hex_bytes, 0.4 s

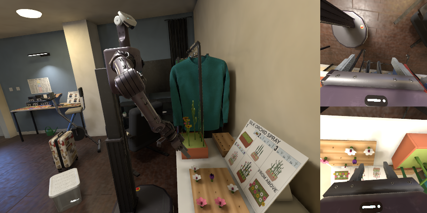R 104 484 804, 57 82 3, -5 0 100, 58. L -203 404 1444, 0 100 0, 4 0 100, 110. Base. Camera 614, -2 24 97, 99 10 0

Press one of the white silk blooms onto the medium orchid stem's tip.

8F674BAAA8E280195879F800800800800800800000800800800
